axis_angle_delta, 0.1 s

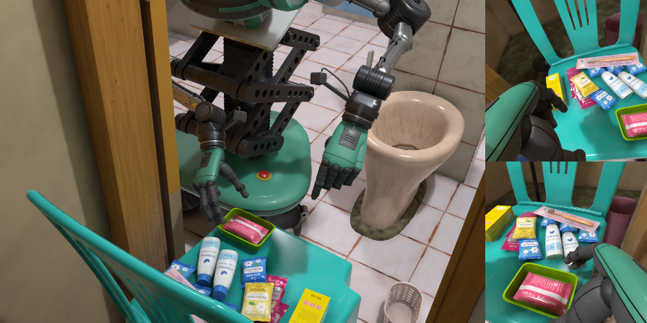R 435 262 468, -1 61 -79, 100 1 0, 90, tips 15 -6 124, 24 99 125, 6 99 125, -10 41 65, -22 40 58. L 399 452 604, 4 -26 -96, -96 -27 4, 39, tips 16 -9 124, 15 -83 125, 6 -43 74, -10 -40 66, -21 -39 59. Camera 1144 752 1260, -66 -43 -61, -56 83 1

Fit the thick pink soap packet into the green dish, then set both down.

right position: -2.2 -1.0 3.7; rotation: -0.04 0.16 0.99 0.1; gripper: 9.0; thumb: 0.0 0.0 0.0; index: 0.0 0.1 0.0; middle: 0.0 0.1 0.0; ring: 0.0 -0.1 0.1; little: 0.0 0.0 0.0
left position: 0.0 0.0 0.0; thumb: 0.0 0.0 0.0; index: 0.1 0.0 0.0; middle: 0.0 0.0 0.0; ring: 0.0 0.0 0.0; little: 0.0 -0.1 -0.1
